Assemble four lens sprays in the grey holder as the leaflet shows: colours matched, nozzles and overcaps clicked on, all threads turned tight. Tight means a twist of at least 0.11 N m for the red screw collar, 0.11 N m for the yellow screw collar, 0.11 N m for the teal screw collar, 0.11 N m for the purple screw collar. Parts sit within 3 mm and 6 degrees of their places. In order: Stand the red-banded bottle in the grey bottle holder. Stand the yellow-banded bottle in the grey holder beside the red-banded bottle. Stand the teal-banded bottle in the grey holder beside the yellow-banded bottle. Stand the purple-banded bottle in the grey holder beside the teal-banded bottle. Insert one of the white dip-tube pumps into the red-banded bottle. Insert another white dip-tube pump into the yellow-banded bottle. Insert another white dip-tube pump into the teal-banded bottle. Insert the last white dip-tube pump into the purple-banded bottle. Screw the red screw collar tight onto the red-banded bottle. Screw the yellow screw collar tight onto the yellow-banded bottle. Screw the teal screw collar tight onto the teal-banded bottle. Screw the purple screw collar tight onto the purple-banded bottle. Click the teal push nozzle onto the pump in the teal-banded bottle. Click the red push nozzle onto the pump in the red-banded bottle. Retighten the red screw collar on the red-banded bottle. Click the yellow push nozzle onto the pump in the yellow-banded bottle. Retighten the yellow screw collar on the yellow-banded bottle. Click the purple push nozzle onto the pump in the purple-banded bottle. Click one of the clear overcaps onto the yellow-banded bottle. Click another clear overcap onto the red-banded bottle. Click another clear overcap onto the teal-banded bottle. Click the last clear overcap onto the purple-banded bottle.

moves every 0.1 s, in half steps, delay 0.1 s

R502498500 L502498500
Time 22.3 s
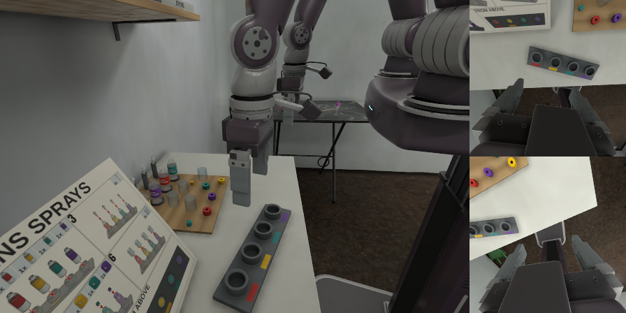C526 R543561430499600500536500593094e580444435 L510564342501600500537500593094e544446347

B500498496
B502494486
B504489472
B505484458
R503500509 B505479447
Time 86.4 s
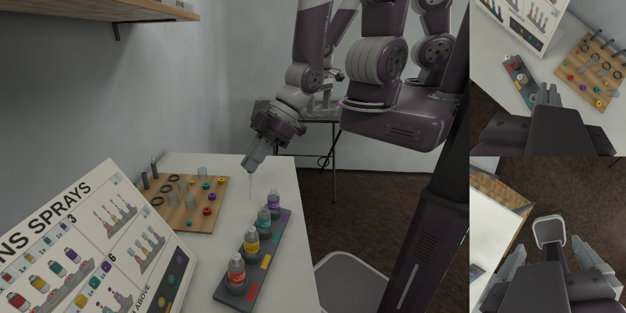C526 R585573495499600500579500561094e621457480 L511571371447582477459500591007e553456390

L525500487498490500500
hold
hold
hold
L504502501
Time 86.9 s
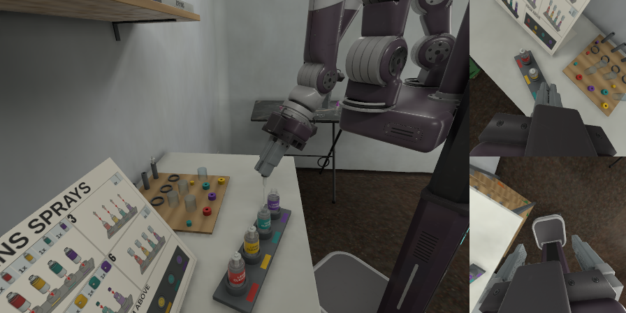C526 R585573495499600500579500561094e621457480 L516571367449582473452500588007e555456388

L504512501
L504542501
L502572500
L502576500
L502566502
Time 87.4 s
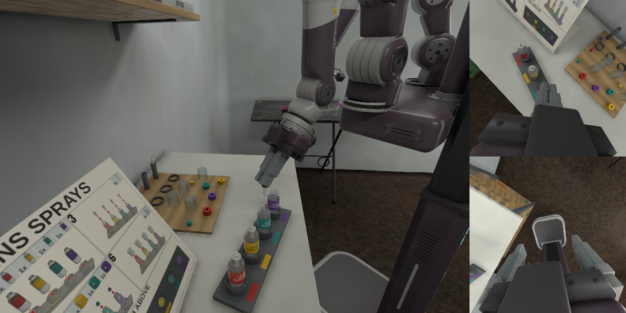C526 R585573495499600500579500561094e621457480 L517581367449582473452500588007e547464384

L503552503
L506536501
L504518501
hold
hold
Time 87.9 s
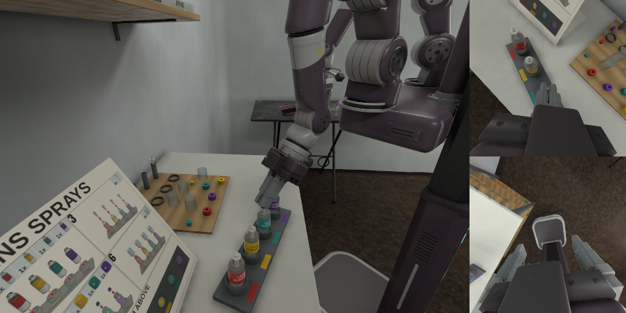C526 R585573495499600500579500561094e621457480 L517593367449582473452500588007e539477380

hold
L502498500500500500512
hold
hold
hold
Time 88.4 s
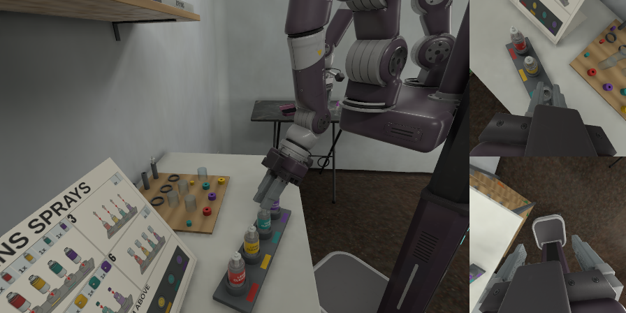C526 R585573495499600500579500561094e621457480 L517593368449582473452500588019e539477380

L502494500
L500472502
L494450507500504500500
L467452528500516500500
L438468550500526500500
L421484563500530500500
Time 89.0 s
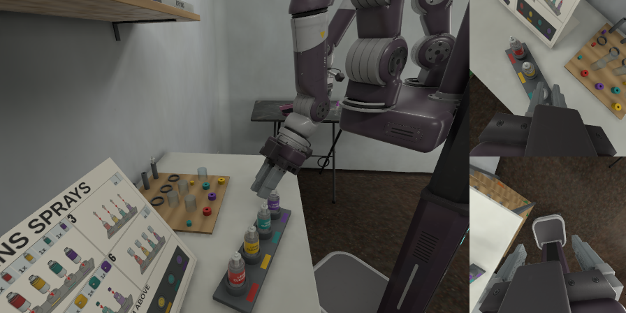C526 R585573495499600500579500561094e621457480 L513586370448582475457500590019e543469384

L416496566500530500500
L416500568502528500500
L418500568502526500500
L418500568502526500500
L418500568502524500504
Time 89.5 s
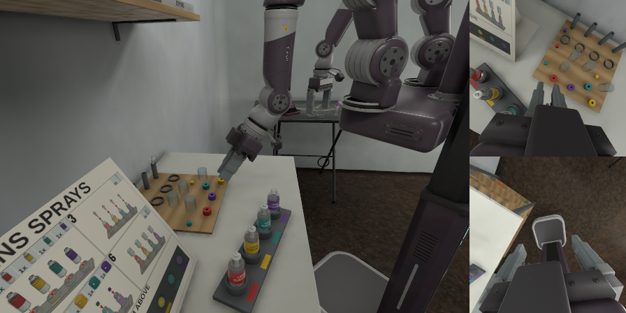C526 R585573495499600500579500561094e621457480 L491584388444582489482500598019e536469396

L418500568502520502500
L418500568500520502500
L418500566500518500500
L418500566502516500500
L420500567502516502500
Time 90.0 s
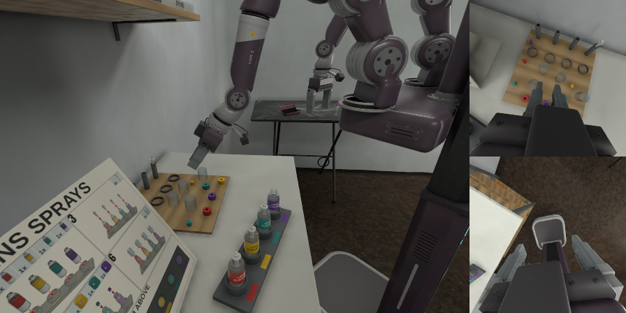C526 R585573495499600500579500561094e621457480 L468585406443582500501501600023e528473406

L420500567502516502500
L418500566502514500500
L419500564500512500500
L421500565500510502500
L420500567502510502500
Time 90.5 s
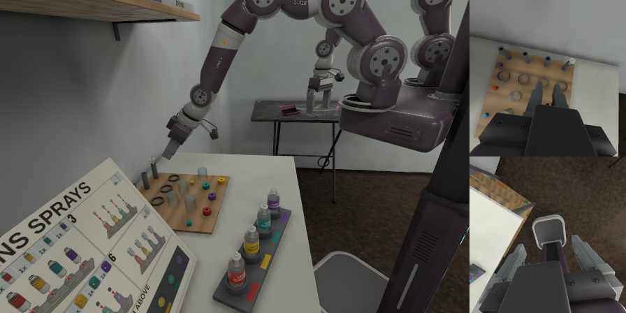C526 R585573495499600500579500561094e621457480 L445586424444582508514500599023e520483414

L425502564502510502500
L432506559500508502500
L450514544500506502500
L470520526
L487514512
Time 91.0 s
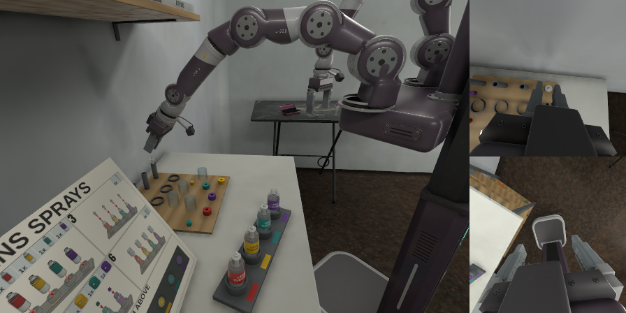C526 R585573495499600500579500561094e621457480 L426588440444582512521501598023e513499421

hold
hold
hold
L502506498
L502514498
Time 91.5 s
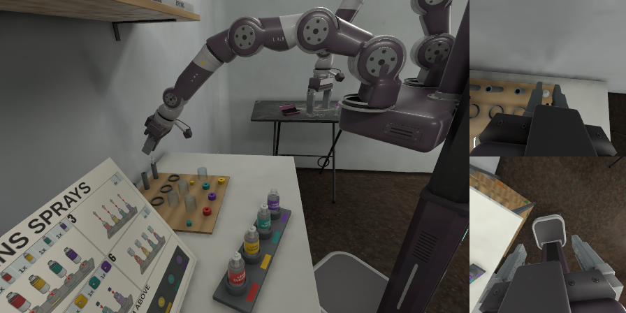C526 R585573495499600500579500561094e621457480 L424590442444582512522500598023e512502422

L502520498
L502522500
L502514500
hold
L504498499
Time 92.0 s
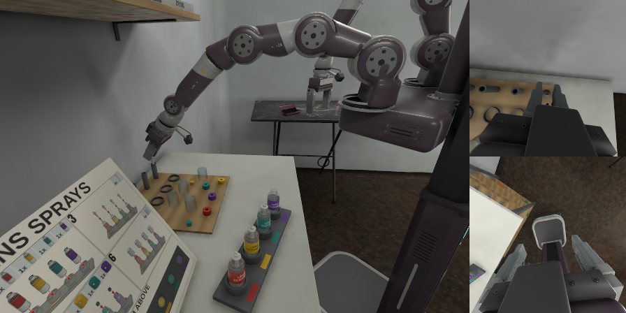C526 R585573495499600500579500561094e621457480 L424596442444582512522500598023e511507422

L504498499500500500484
hold
hold
hold
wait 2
L504470501
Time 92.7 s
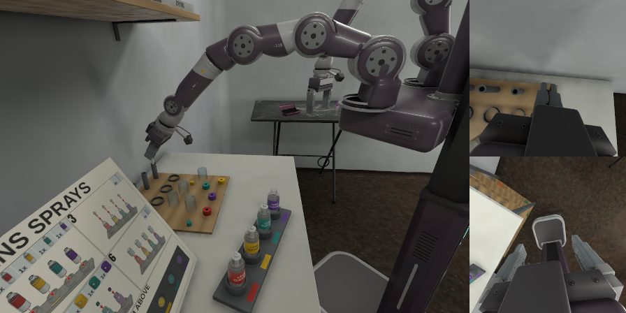C526 R585573495499600500579500561094e621457480 L424596441444582512522500598007e511507422

L504440501
L504416499
L509408496
L535422481
L565448465500496498500
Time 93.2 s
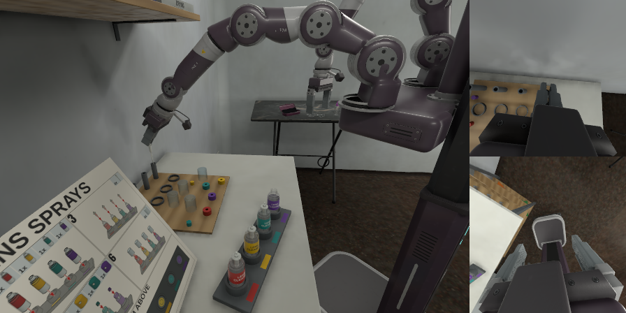C526 R585573495499600500579500561094e621457480 L424580441444582512522500598007e514494422

L583472457500494498500
L592488452500494500500
L595496449500494500500
L595498449500492498500
L593498446500492498500
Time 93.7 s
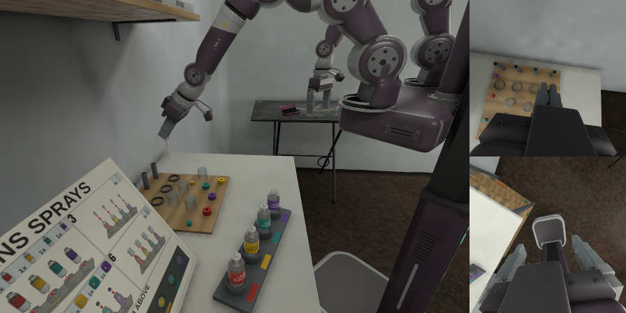C526 R585573495499600500579500561094e621457480 L446572430443581510517500598007e525474416

L593498446498492498500
L595498449498492498500
L595498449500490500500
L595498447500488500500
L597498447498488498500
